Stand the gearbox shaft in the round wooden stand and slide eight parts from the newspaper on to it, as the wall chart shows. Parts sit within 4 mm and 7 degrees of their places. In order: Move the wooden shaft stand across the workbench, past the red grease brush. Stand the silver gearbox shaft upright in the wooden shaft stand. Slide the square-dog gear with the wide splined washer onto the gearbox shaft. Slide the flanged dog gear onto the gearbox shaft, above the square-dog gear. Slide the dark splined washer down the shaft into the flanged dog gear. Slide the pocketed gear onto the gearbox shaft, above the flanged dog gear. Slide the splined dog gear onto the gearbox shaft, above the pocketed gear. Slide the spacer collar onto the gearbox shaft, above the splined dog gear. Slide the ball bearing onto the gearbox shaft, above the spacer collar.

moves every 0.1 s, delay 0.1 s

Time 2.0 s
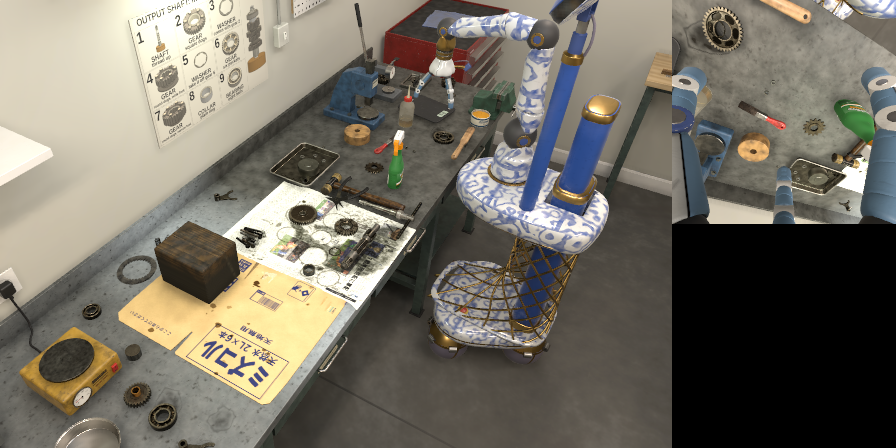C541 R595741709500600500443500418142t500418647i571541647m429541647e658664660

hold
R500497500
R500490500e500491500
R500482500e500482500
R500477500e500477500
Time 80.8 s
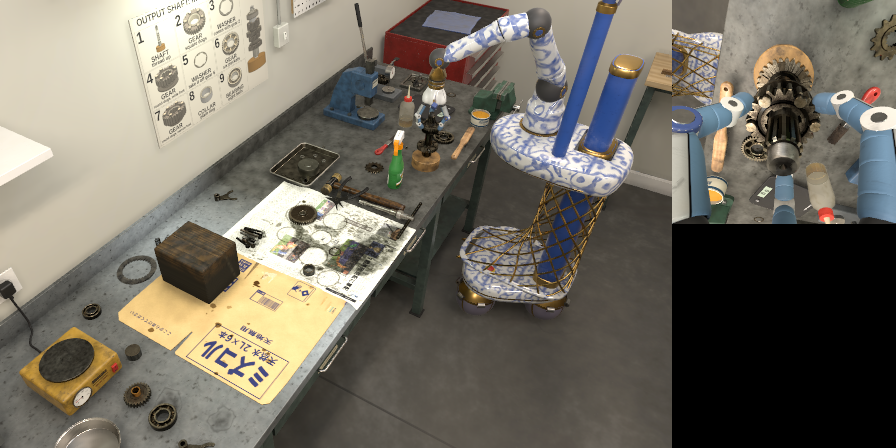C541 R589764698499600495423502563060t500461646i532519646m468519646e662666691

hold
hold
hold
hold
R500504499503500499500
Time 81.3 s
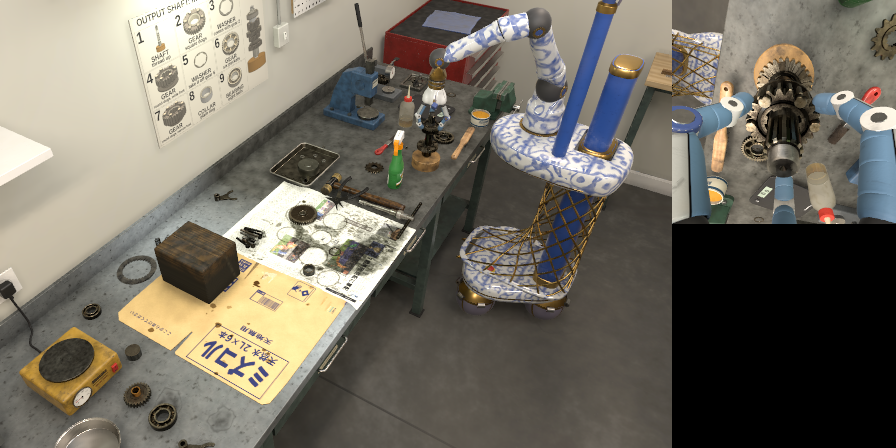C541 R589764698499600495423502563060t500461646i532519646m468519646e662666691

R500510498505500499500
R500514498
R501514499
R501511501
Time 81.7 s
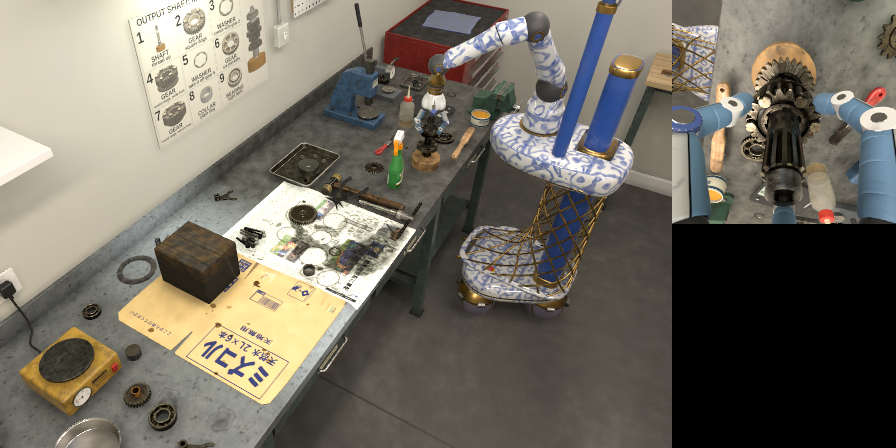C541 R589769697500600500423500563060t500461646i532519646m468519646e661668688

R500507501
R501503500
R501502500
hold
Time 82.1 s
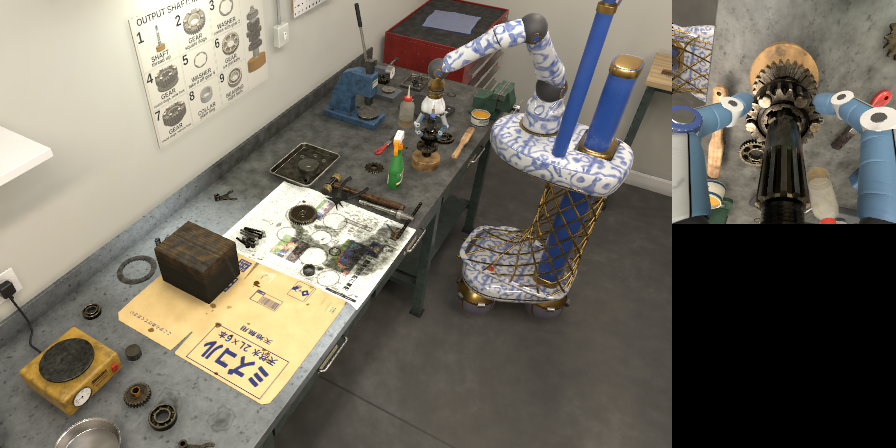C541 R589772697500600500423500563060t500461646i532519646m468519646e659669688

hold
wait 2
R500500500t500515497i480487493m520486493
Rt500503502i493495501m507494501
Rt500481505i513506505m488506505
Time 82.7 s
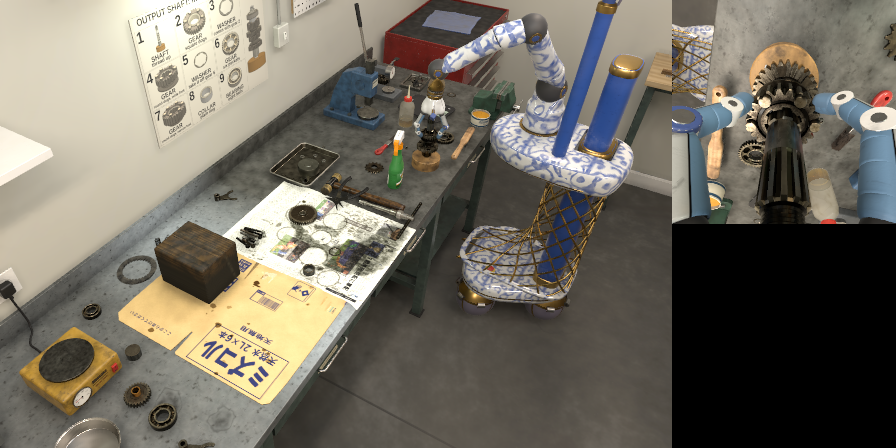C541 R589773697500600500423500563060t500461646i532519646m468519646e659669688

R501498500t500465502i532518502m469518502
Rt500465498i536521498m464522498
Rt500477496
Rt500490497
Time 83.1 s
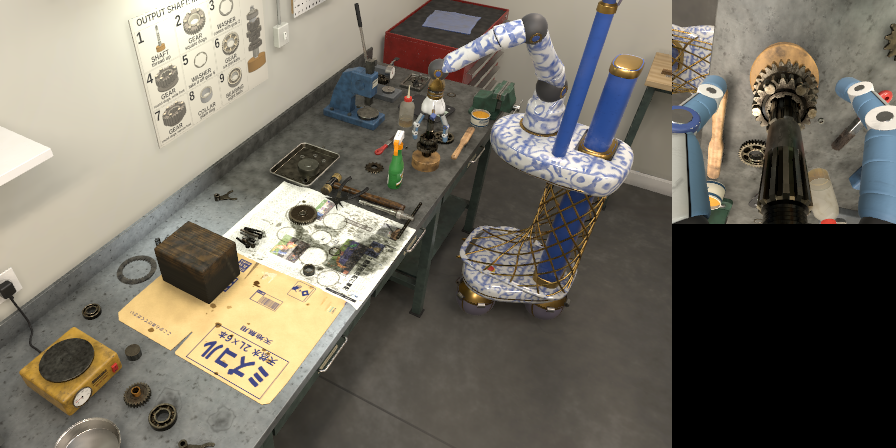C541 R589773697500600500423500563133t500425649i564536649m436537649e659669688

Rt500497499
Rt500498499
hold
Rm499500500
